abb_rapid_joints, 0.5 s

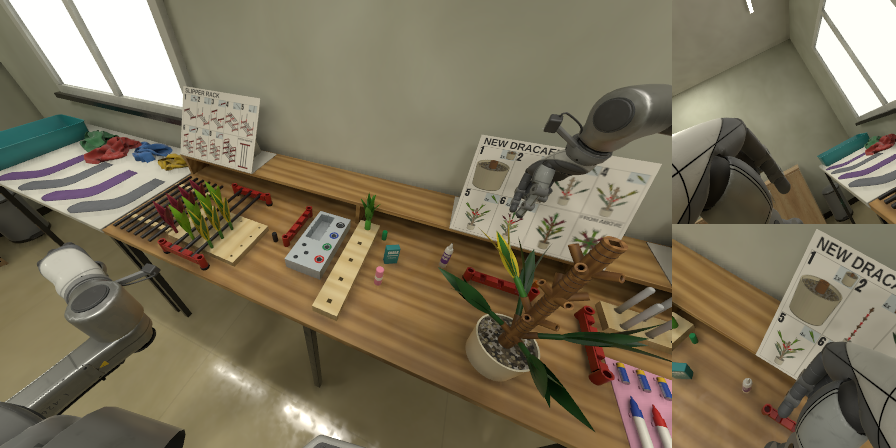R joints 84 70 -79 80 -80 71 -140, 655 -285 345, -36 24 -90, 91 -12 -40, 14, tips 15 29 134, 16 72 135, 7 47 80, -11 44 71. L joints -29 50 1 130 -38 -89 98, 353 637 261, 34 64 -68, -15 -68 -72, 14, tips 15 -29 134, 17 -72 135, 7 -47 80, -11 -44 71. Torso joints 750. Base. Camera 134 18 713, 71 16 -69, 22 -98 0
T_ROB_R: MoveAbsJ [83.8,70.4,-79.3,80.0,-79.8,70.8,-140.0], vmax, fine, tool0;
T_ROB_R: g_MoveTo 14.2;
T_ROB_R: Set_thumb [15.1,29.3,133.9];
T_ROB_R: Set_index [16.4,72.4,135.3];
T_ROB_R: Set_middle [6.8,47.1,80.1];
T_ROB_R: Set_ring [-10.8,43.6,71.1];
T_ROB_L: MoveAbsJ [-29.2,49.7,1.3,129.9,-38.4,-88.8,97.6], vmax, fine, tool0;
T_ROB_L: g_MoveTo 14.4;
T_ROB_L: Set_thumb [15.0,-28.8,133.8];
T_ROB_L: Set_index [16.7,-72.2,135.2];
T_ROB_L: Set_middle [6.7,-46.5,80.1];
T_ROB_L: Set_ring [-10.6,-43.7,70.9];
Set_torso [749.7];
Set_base [0.0,0.0,0.0];

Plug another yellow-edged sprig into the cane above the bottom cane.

T_ROB_R: MoveAbsJ [87.0,63.9,-80.7,82.4,-90.6,60.4,-119.5], vmax, fine, tool0;
T_ROB_R: g_MoveTo 14.0;
T_ROB_R: Set_thumb [15.4,29.6,133.9];
T_ROB_R: Set_index [16.2,71.9,135.2];
T_ROB_R: Set_middle [6.8,46.8,79.6];
T_ROB_R: Set_ring [-10.8,43.6,71.2];
T_ROB_L: MoveAbsJ [-29.3,49.8,1.4,130.0,-38.4,-88.8,97.6], vmax, fine, tool0;
T_ROB_L: g_MoveTo 14.1;
T_ROB_L: Set_thumb [15.2,-28.7,133.8];
T_ROB_L: Set_index [17.0,-72.0,135.3];
T_ROB_L: Set_middle [6.6,-46.7,80.3];
T_ROB_L: Set_ring [-10.6,-43.0,70.5];
